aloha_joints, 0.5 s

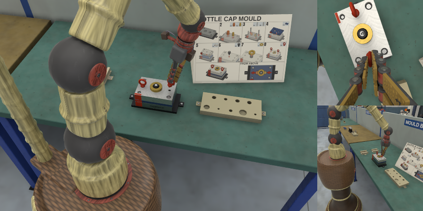R joints -1 7 33 100 17 47 74, 512 72 1013, -9 21 -97, 99 10 -7, 7. Torso joints 273. Base. Camera -203 -402 1807, 53 40 -75, 59 -81 -2
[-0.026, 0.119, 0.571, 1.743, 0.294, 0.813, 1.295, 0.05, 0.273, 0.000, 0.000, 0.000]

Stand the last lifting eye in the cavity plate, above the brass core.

[-0.167, 0.069, 0.587, 1.793, 0.006, 0.693, 1.338, 0.00, 0.273, 0.000, 0.000, 0.000]
